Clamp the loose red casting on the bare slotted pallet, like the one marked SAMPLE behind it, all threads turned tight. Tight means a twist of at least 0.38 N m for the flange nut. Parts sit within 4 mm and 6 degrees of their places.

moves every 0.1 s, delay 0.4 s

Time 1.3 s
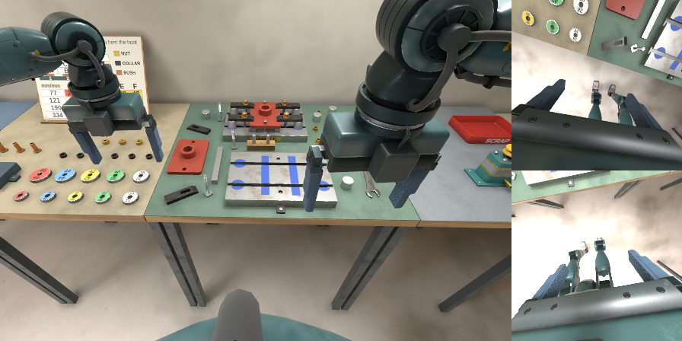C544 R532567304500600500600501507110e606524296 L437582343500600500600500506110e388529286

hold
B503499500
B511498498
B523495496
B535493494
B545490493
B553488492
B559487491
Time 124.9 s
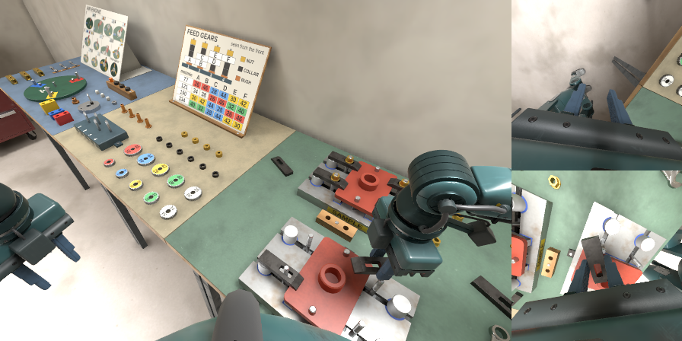C544 R551609302500600500498500400028e624550275 L419602296500600500545500589041e366542242

R456499492500497501500
R467499494
R482499496
R494499499500499500500
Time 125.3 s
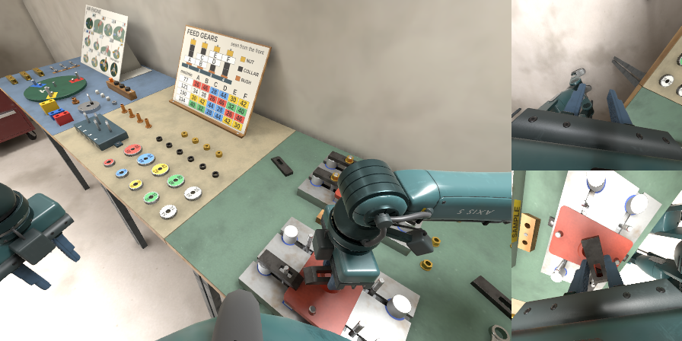C544 R529609297500600500503500400028e607557295 L419602296500600500545500589041e365542242

hold
hold
B500500499
B501501494
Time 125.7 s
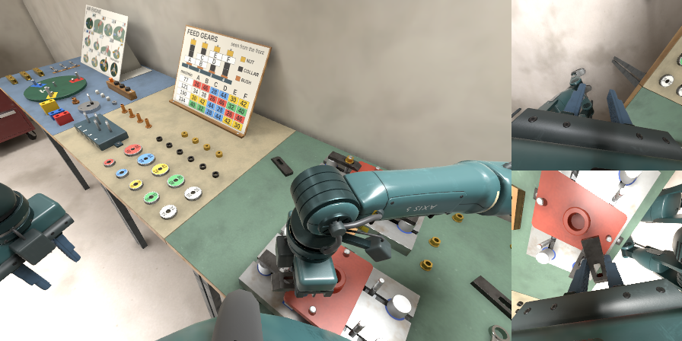C544 R517609295499600500505500400028e592559304 L419602296500600500545500589041e366542242

B501504483
B502506470
B504508458
B505510448
B506513439
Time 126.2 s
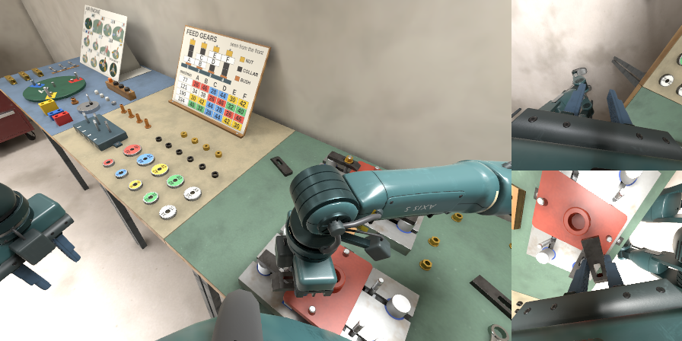C544 R517609295499600500506500400028e592559305 L419602296500600500545500589041e366542243

B506514432
B507515426
B507515423
B508515421
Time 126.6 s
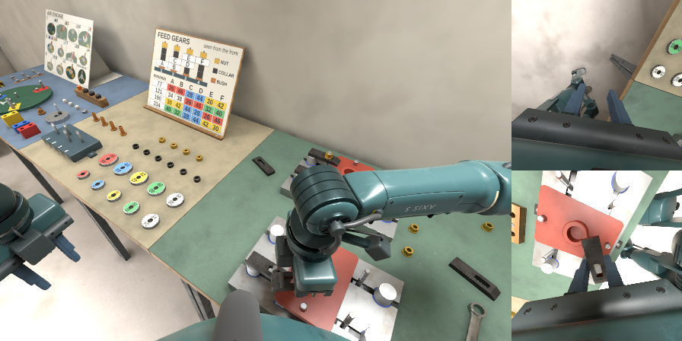C544 R517609295499600500506500400028e592559305 L419602296500600500545500589041e365542242

B508515422
B507515425
B506514429
B506513435
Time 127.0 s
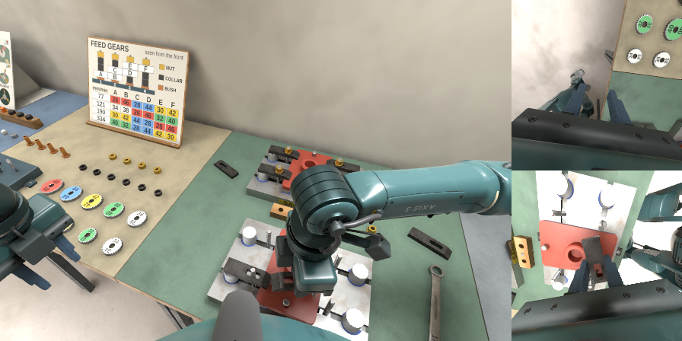C544 R517609295499600500506500400028e592559304 L419602296500600500545500589041e366542243

B506511444
B504509454
B503507465
R500499499 B502504477
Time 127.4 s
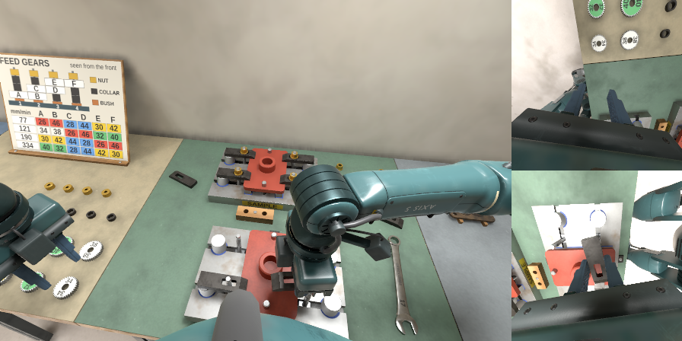C544 R517609295499600500506500400028e594559302 L419602296500600500545500589041e365542246

B501502489
hold
hold
R500489500
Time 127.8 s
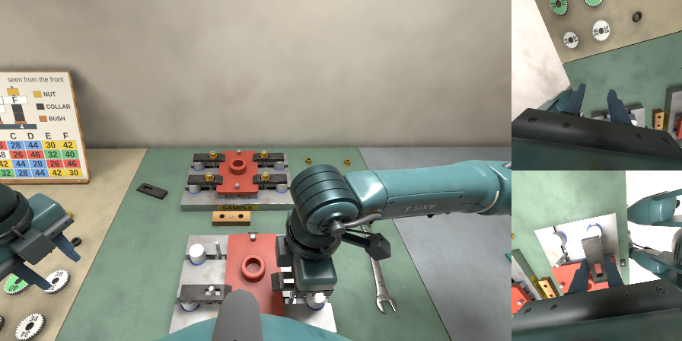C544 R517609295499600500506500400028e592559304 L419602296500600500545500589041e366542242

R500482500
R501492500
R502509499499501500500
R502516499
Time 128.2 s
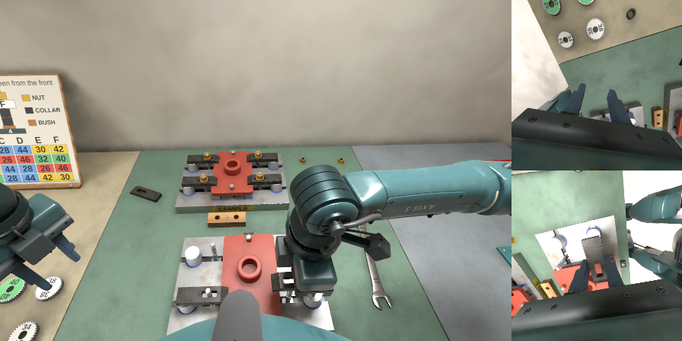C544 R517609295499600500506500400028e592559305 L419602296500600500545500589041e366542243

R501514500
R500508500
hold
hold
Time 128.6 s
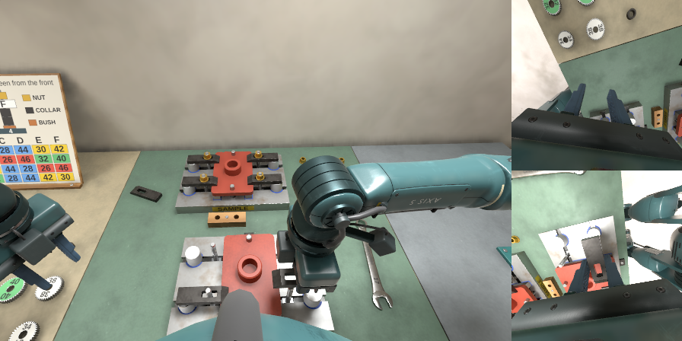C544 R518606295499600499506499400028e593558305 L419602296500600500545500589041e366542243

hold
hold
hold
hold
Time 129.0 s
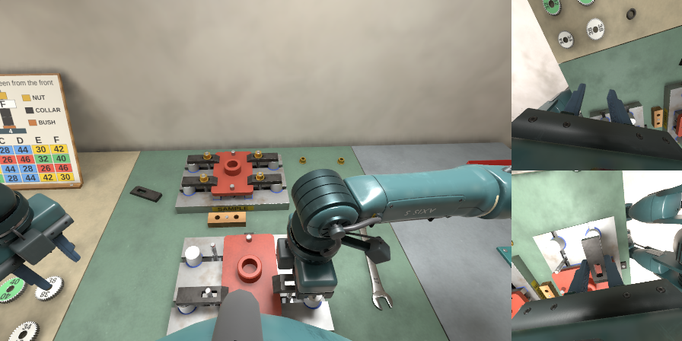C544 R518610295499600499505499400028e593560304 L419602296500600500545500589041e366542242

R500504500
R500509500
R500511500
R500511500501500500500
R500513500
R500515500
R500513500
R501510500
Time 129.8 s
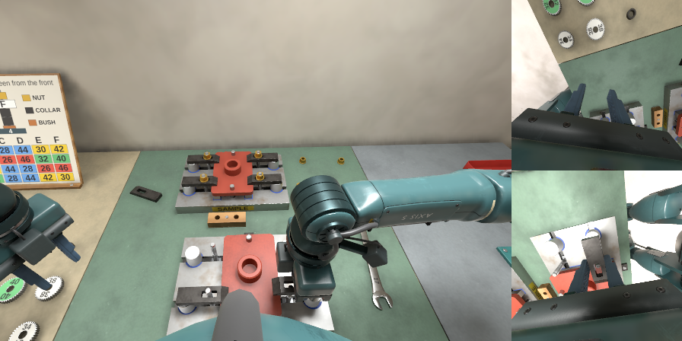C544 R518613295499600499505499400028e593562303 L419602296500600500545500589041e366542242

R501505500
hold
hold
R499500500500500500513 L501505512
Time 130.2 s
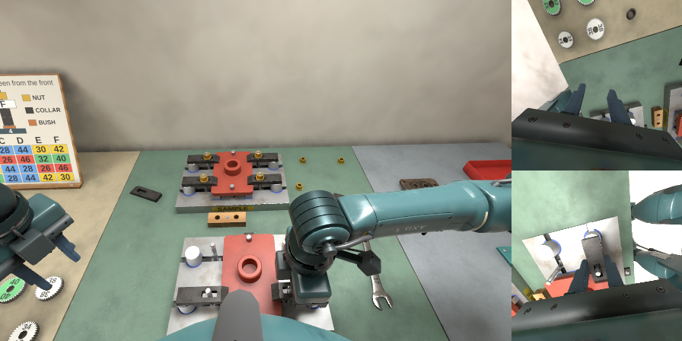C544 R518619295499600500505500400028e593565302 L419602296500600500545500589041e366542242

R500499500500500500518 L501510524500499500500
R501490502 L501514536
R504480505500501500500 L501517543500498500500
R512479517500503500500 L502518547500498500500
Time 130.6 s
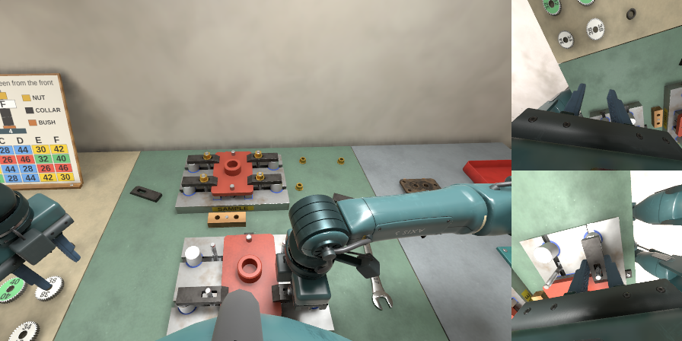C544 R518621295499600500505500400028e593565302 L419602296500600500545500589041e366542242

R521486530500505500500 L502518547500498500500
R527496539500507500500 L502518548500498500500
R529503541500508500500 L501518548501498500500
R530508542500507500500 L501519547501498500500e521507533
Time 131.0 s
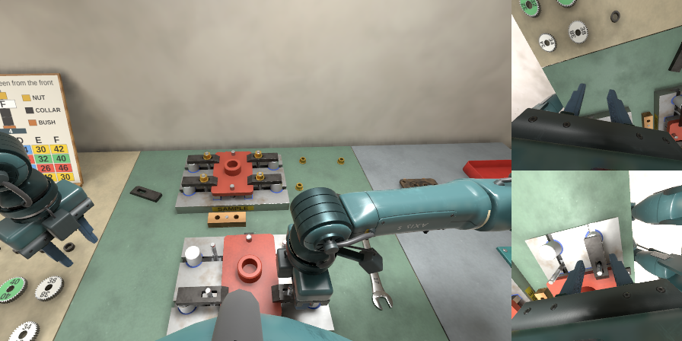C544 R519617296499600500505500400046e594563302 L420607310501600500543500590041e368546254

R529510542500507500500 L501519548501498500500
R529512541500507500500 L501518548501498500500
R528513541500507500500 L501518548500498500500
R529513540501507500500 L501518548500498500500
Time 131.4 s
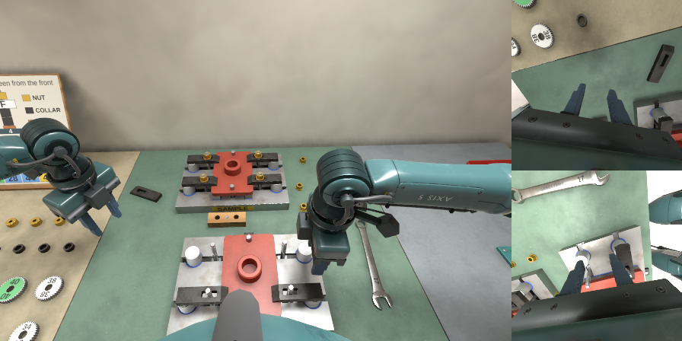C544 R528614310499600500495500400046e603558298 L421615330501600499541501591041e376551270

R529513540501507499500 L502517546501498500505
R528513541500507499500 L501515539501498500500
R527513541500507500500 L500511529
R528513540501507500500 L500506516501499501500
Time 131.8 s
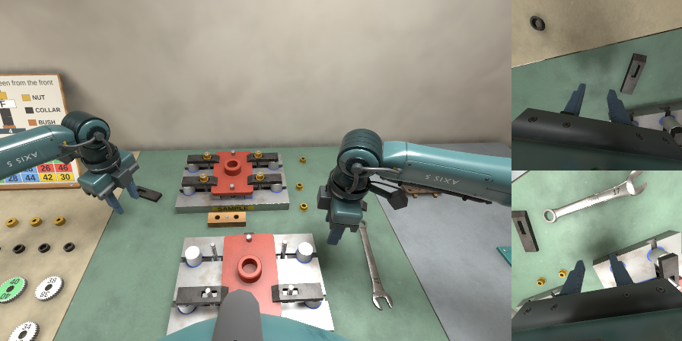C544 R539618326499600499486499401046e608558294 L421622348501600499538501592041e387554284

R527513538501507500500
R522511532501506500500
R517508525501504500500 L499500501
R509504514500502500500
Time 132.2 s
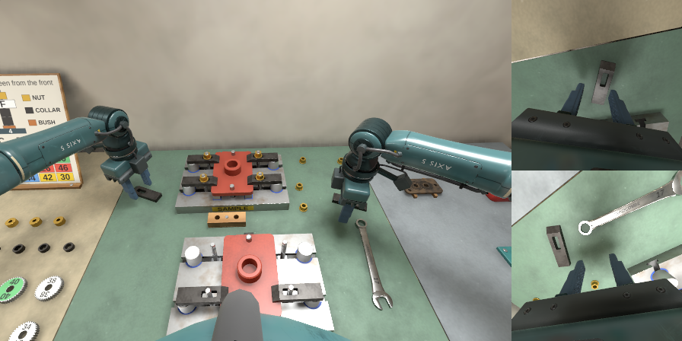C544 R552624346499600499475499403046e606558295 L422629366501600498536501593046e403558295

hold
hold
hold
hold
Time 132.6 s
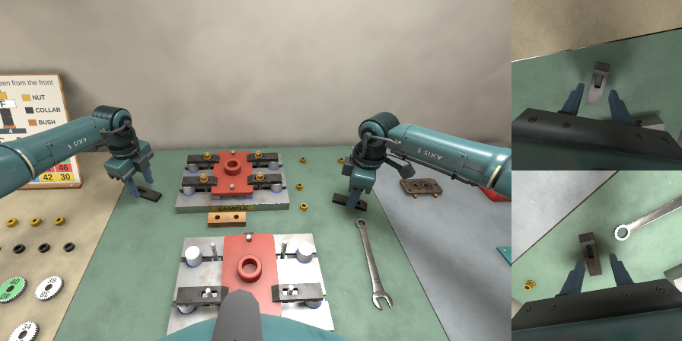C544 R562629360499600500467500406046e602560298 L422630368500600499535500594046e404558296

L499507500
L499514499
L500515499500500499500
L500511500
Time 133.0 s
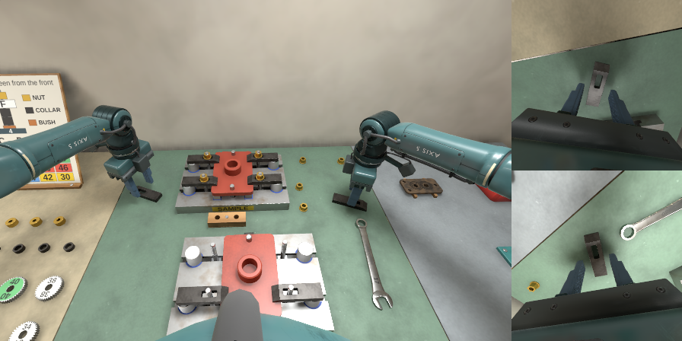C544 R562629361499600500466500406046e602560298 L422630368500600500535500594046e404558296

L500506500
L500502500
hold
L500500500500500500469
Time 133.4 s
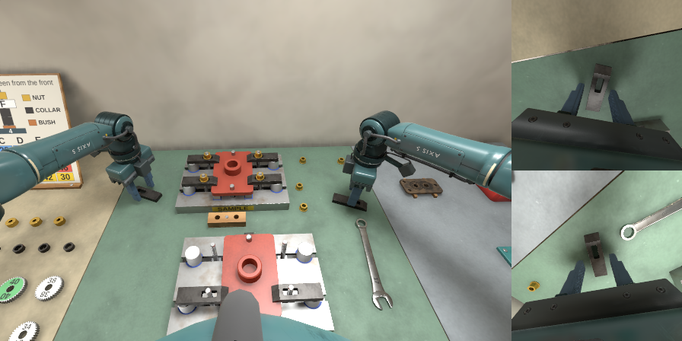C544 R562629361499600500466500406046e602560298 L422634368501600499535500594046e406560296

hold
hold
hold
hold
hold
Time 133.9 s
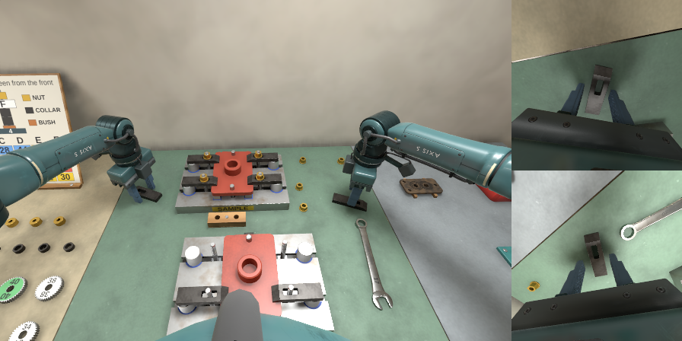C544 R562629361499600500466500406046e602560298 L422636368501600500535500594044e406561296

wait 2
L500489500
L502478499
L510469495500499500500
L521467489500497500500
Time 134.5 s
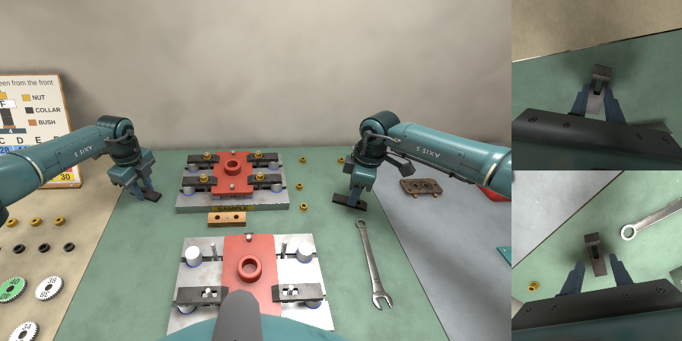C544 R562629361499600500466500406046e602560298 L422636368501600500535500594028e406561296

L533470483500496500500
L541476479500495500500
L546480477500495500500
L547482476500494499500
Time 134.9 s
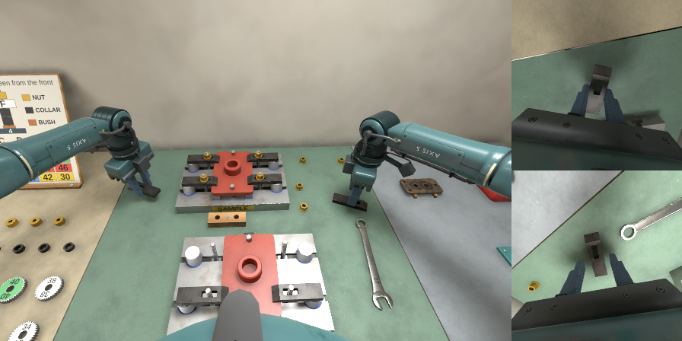C544 R562629361499600500466500406046e602560298 L423628367501600500535500594028e403558295

L548485475499494499500
L548487475499494500500
L548487476500495500500
L548488475500495500500
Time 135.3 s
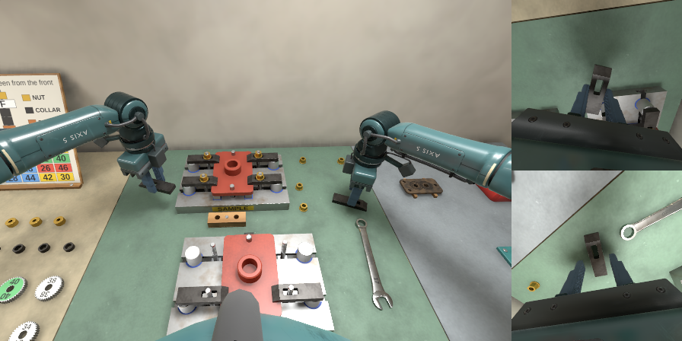C544 R562629361499600500466500406046e602560298 L439618359501600500528500596028e399554294

L548488475500494499500
L548489476500494499500
L548490476499494500500
L548491475499494500500
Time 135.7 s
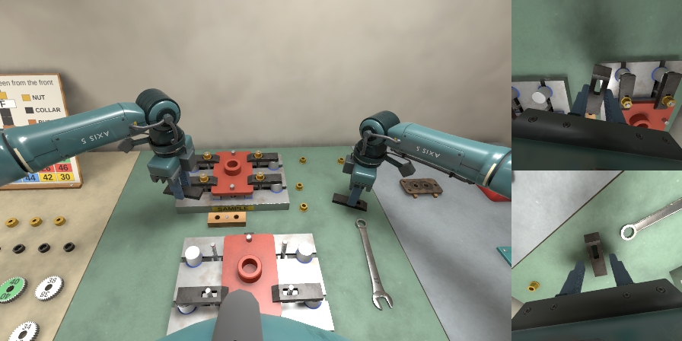C544 R562629361499600500466500406046e602560298 L459612348501600500520500598028e403553297

L548492475500494500500
L549492474500494500500
L549494474500494500500
L548497475500495499500
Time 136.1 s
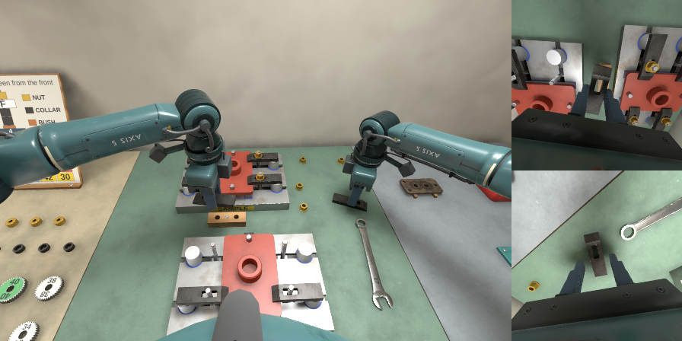C544 R562629361499600500466500406046e602560298 L480607337501600500512500599028e412552302

L547503476500495499500
L542508478500495500500
L528514485500496500500
L513516493
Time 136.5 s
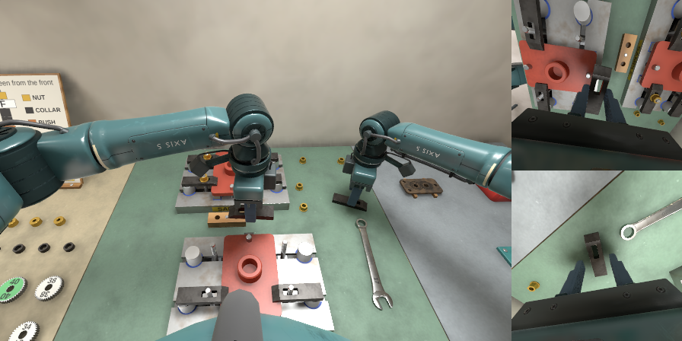C544 R562629361499600500466500406046e602560298 L500604326500600500503500600028e427552306

L503511498
hold
hold
hold
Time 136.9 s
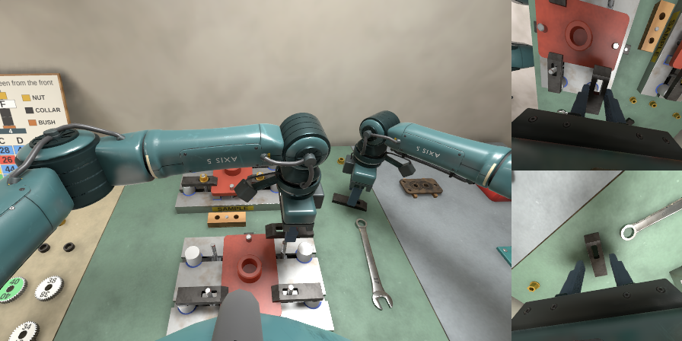C544 R562629361499600500466500406046e601560298 L517608318500600500496500600028e441555307

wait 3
L500504500
L500509500
L500511500
L500511500
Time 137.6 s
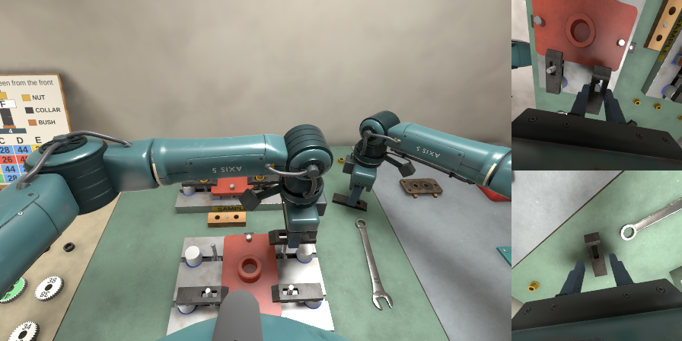C544 R562629361499600500466500406046e602560298 L518610317501600500496500600028e442556307

L500513499
L500515499
L500513500
L500510500
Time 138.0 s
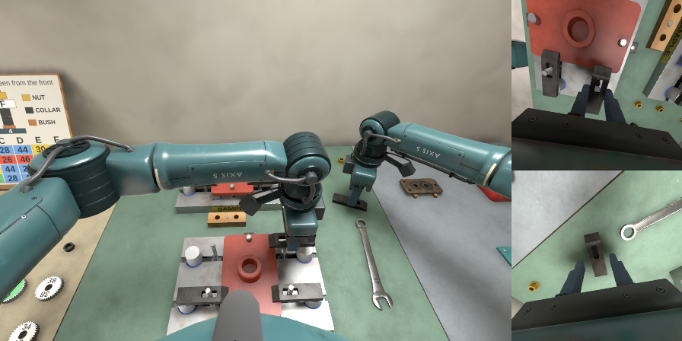C544 R562629361499600500466500406046e602560298 L518614317501600500496500600028e442558307

L500505500
hold
hold
R500508500 L500501500500499500513
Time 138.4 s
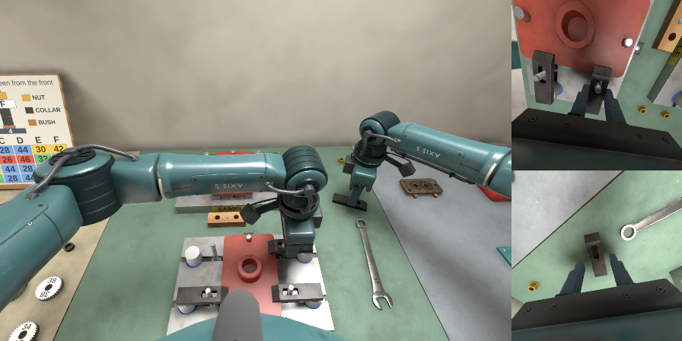C544 R562629361499600500466500406046e602560298 L518620317501600500496500600028e442561306

R500515500 L500499500
R500516499 L498489500500501500500
R500512499500500500469 L493477499500502500500
R500506500 L477472496500503500500
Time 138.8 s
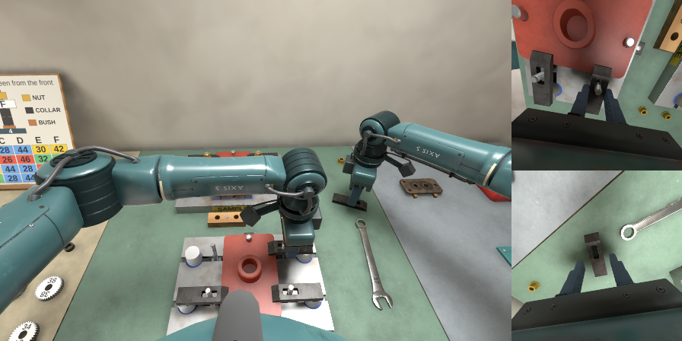C544 R562629361499600500466500406046e602560298 L518621317501600500496500600028e442561306

L461474493500505500500
L451480491500507500500
L447485490500507500500
L446488490500507501500
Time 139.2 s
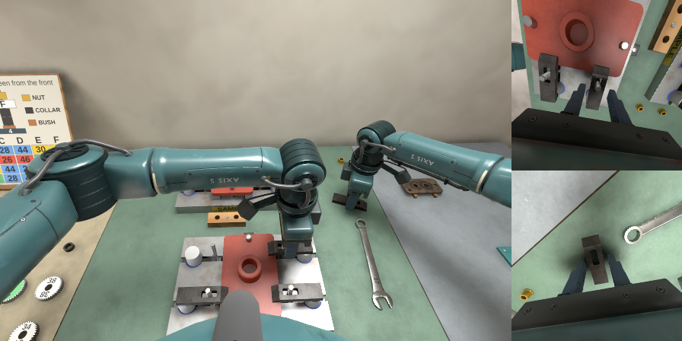C544 R562635361499600500466500406036e600562298 L516615317501600500497500600041e441559306

L445490490499507501500
L445492489499508501500
L445493489500508500500
L445493490500507500500
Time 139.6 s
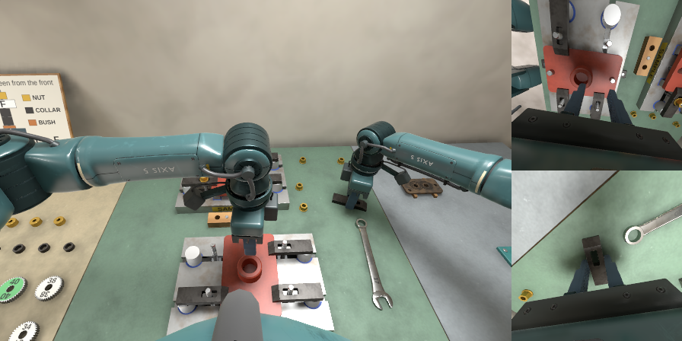C544 R562635361499600500466500406028e600563298 L495607313501600500506499600041e422554305

L445494490499507501500
L446495490499508501500
L445495489500508501500
L445495489500507501500
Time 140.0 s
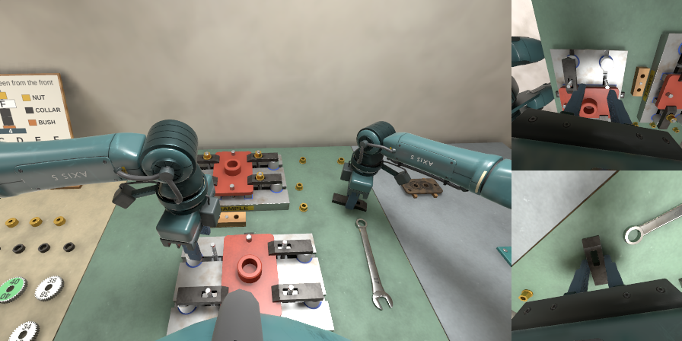C544 R562635361499600500466500406028e600563298 L472603309501600501518499598041e400551295

L446495490500507501500
L446495490500507500500
L445495489499507500500
L445495489499508501500
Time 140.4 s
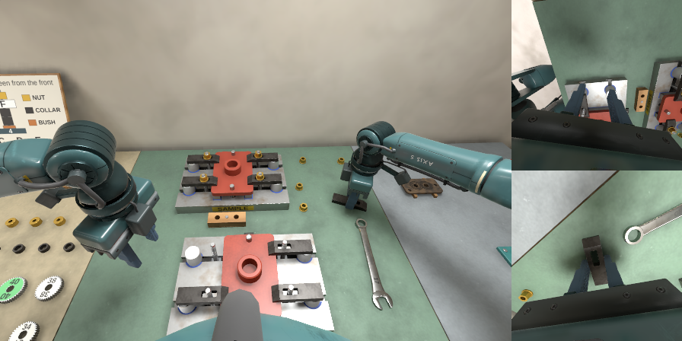C544 R562635361499600500466500406028e600563298 L448601304501600500528500596041e380548277

L447494491500508501500
L455495492500506501500
L465497494500504501500
L480498497500503500500
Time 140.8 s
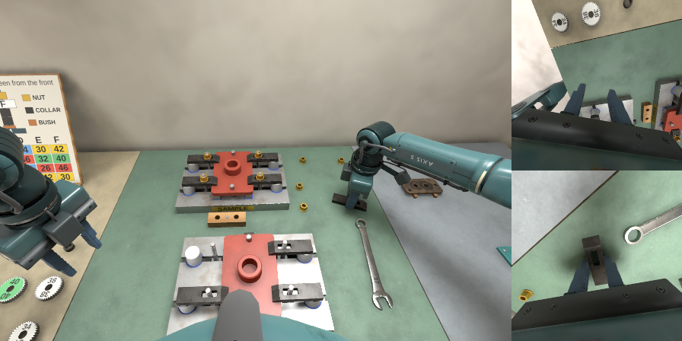C544 R562635361499600500466500406028e600563298 L425598300501600500538500592041e368544253

hold
L500500500
hold
hold
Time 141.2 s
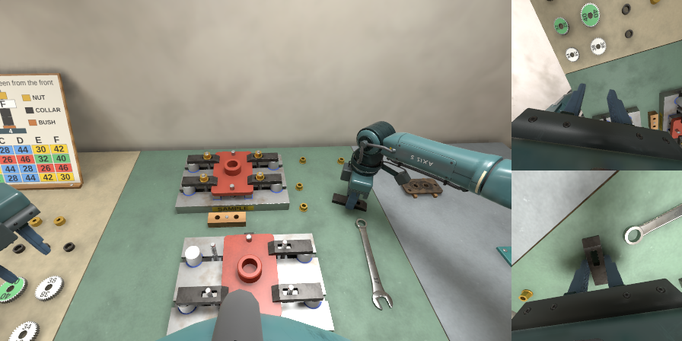C544 R562635361499600500466500406028e600563298 L408597297500600500545500589041e365540235

hold
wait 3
R500489500
R498477499
R489468495500499500500 L500500500
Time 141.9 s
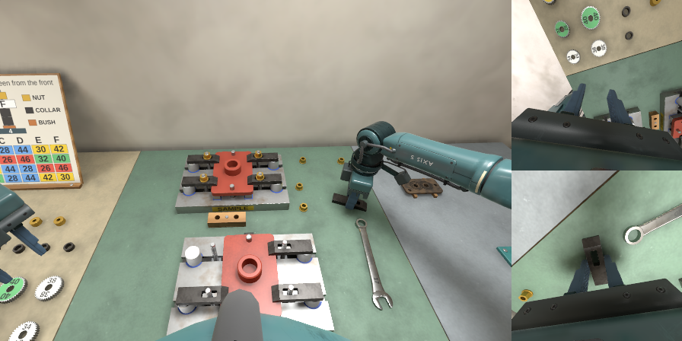C544 R562635361499600500466500406028e600563298 L407597297501600500546500589041e365540233

R478466489500497500500e503485503
R465469484500496500500e499486505
R457475479500495500500 L500500500
R452480477500494500500
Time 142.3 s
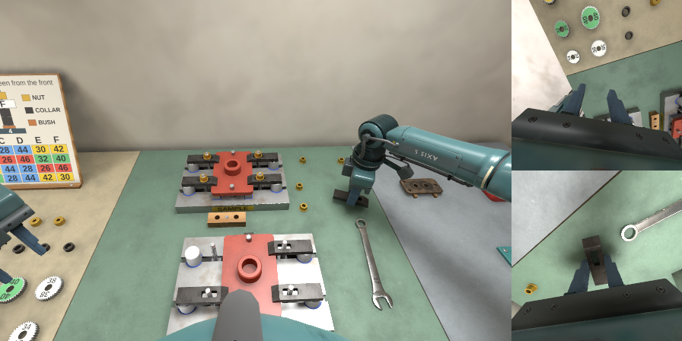C544 R562629361499600500466500406028e601561298 L407597296501600500546500589041e365540233

R451482476500493500500
R451484476500494500500
R451485476500494500500
R451486476499494501500
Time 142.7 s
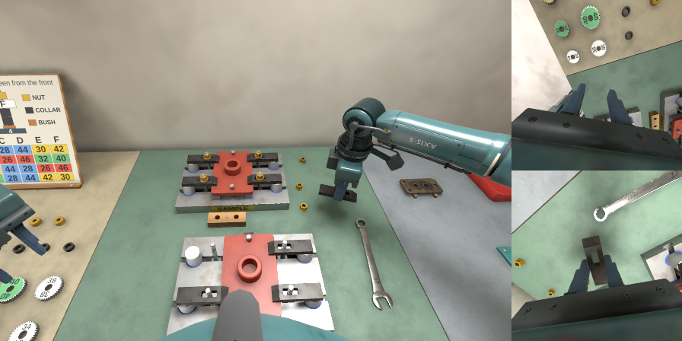C544 R547618353499600500472500404028e601556300 L407597297501600500546500589041e365540233

R450488475499493501500
R450489475500493500500
R450489476500494500500
R450489476500494500500
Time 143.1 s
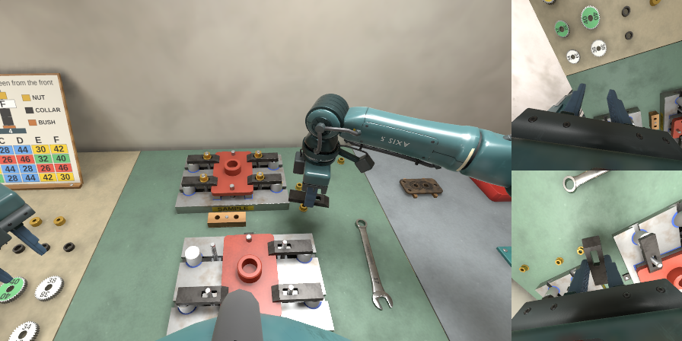C544 R529612344500600500480500402028e594555305 L407597297501600500546500589041e365540234

R450491475500494500500
R450493475500494500500
R450496475500494501500
R452501476500493501500
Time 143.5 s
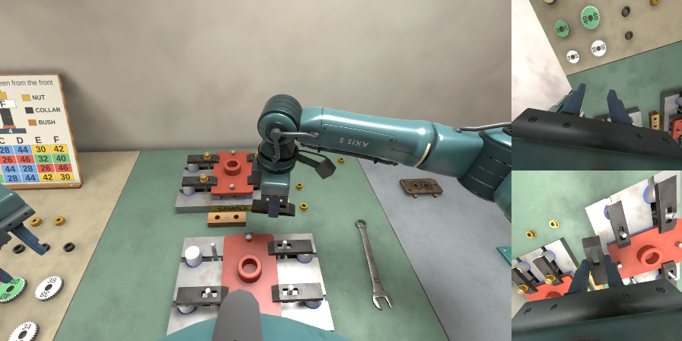C544 R505606332499600500491500400028e580555311 L407597297501600500546500589041e365540234

R456507477500494500500
R471513485500496500500
R486516493
R496512498
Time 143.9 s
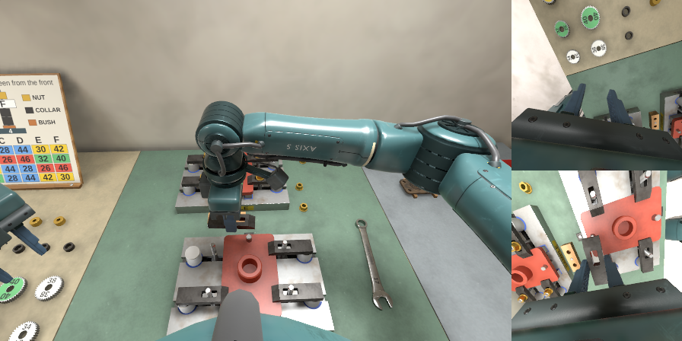C544 R484604321500600500500500400028e562554314 L407597297501600500546500589041e365540234

hold
hold
hold
hold
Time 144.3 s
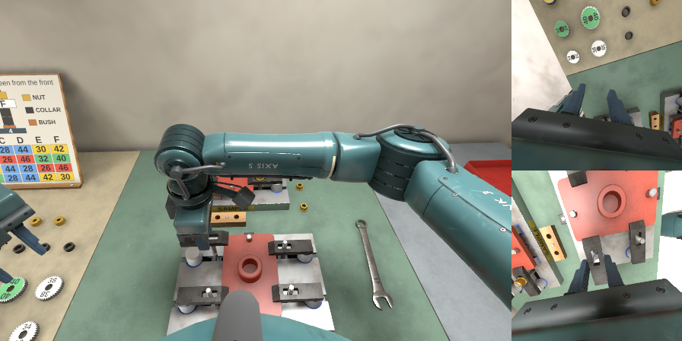C544 R474610315500600499505499400028e549557314 L408597297501600500546500589041e365540234

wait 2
R501504501
R501509501
R501511500
R500511499
R500513500
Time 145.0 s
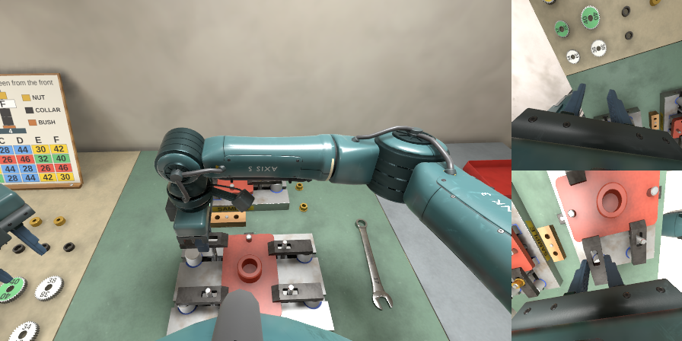C544 R473610315500600499505500400028e549557314 L407597297501600500546500589041e365540234

R500515500
R500513500
R500509499
R500504500
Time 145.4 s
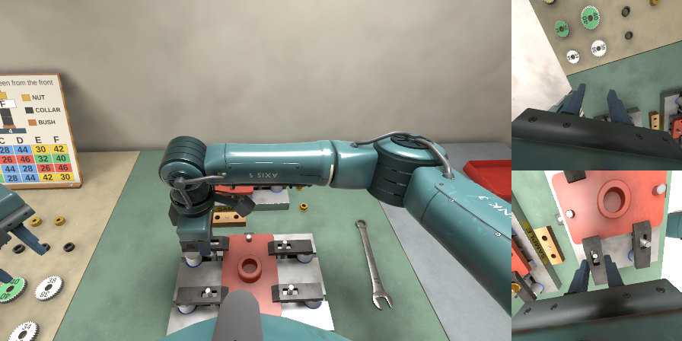C544 R474615315500600499505499400028e549559313 L407597297501600500546500589041e365540234

R500501500
hold
hold
R500501500500500500513
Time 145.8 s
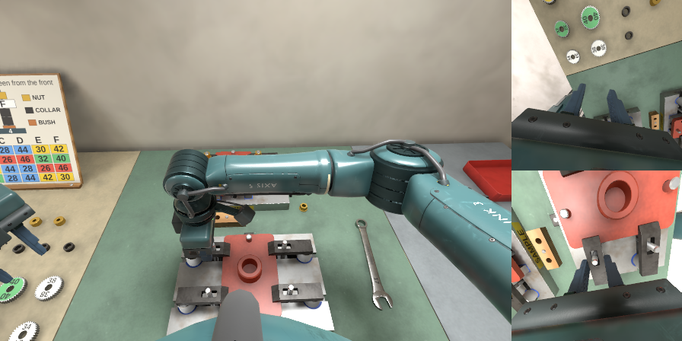C544 R474620315500600499505499400028e549562312 L407597297501600500546500589041e365540233

hold
hold
hold
R500493500500500500492
R501481501500499500500
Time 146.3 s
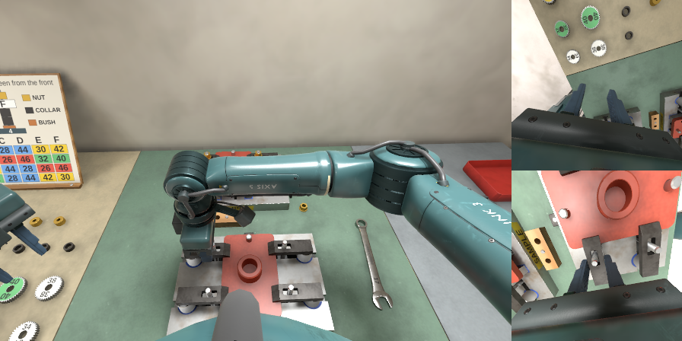C544 R474620315499600499505499400033e549562312 L407597297501600500546500589041e365540234

R508473506500493500500
R520471514500484500500
R530477522500476500500
R536488525500471500500
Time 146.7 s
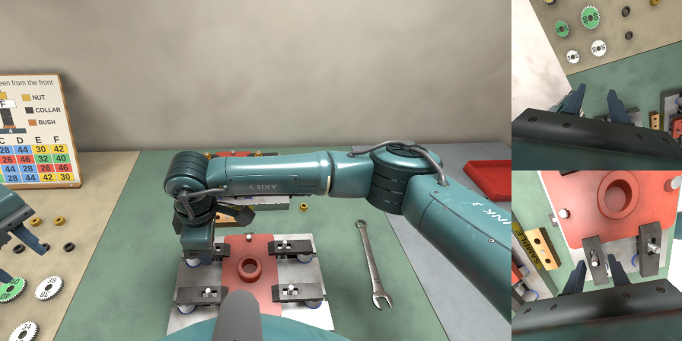C544 R474620315499600499505499400036e549562312 L407597297501600500546500589041e365540234

R537497526500469500500
R537503526500468499500
R537507526500468499500
R538509526500469500500
